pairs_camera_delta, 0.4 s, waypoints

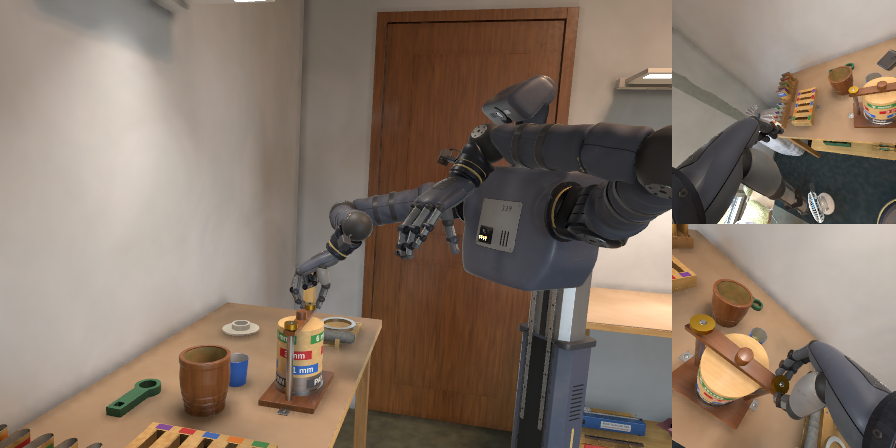R -63 193 1165, -5 99 12, -99 -6 13, 21, tips 11 28 124, 24 63 125, 6 65 125, -10 43 56, -22 42 51. L 168 46 865, -4 99 12, 91 -1 42, 96, tips 15 12 123, 21 -106 124, 4 -106 125, -13 -107 122, -28 -104 102. Base. Camera 528, 4 -99 -12

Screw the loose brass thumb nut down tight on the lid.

R: position x=+0 y=+0 z=+1 rotation rx=-0.2 ry=+9.9 rz=+1.2 grip=-15 thumb thumb_x=+15 thumb_y=+32 thumb_z=-13 index index_x=-3 index_y=-15 index_z=-6 middle middle_x=-1 middle_y=-14 middle_z=-7 ring ring_x=+0 ring_y=+0 ring_z=+0 little little_x=+0 little_y=+0 little_z=+0 | L: position x=+0 y=+0 z=+0 rotation rx=+0.0 ry=+0.0 rz=+0.1 | base forward=+0 left=+0 turn_left=+0.0
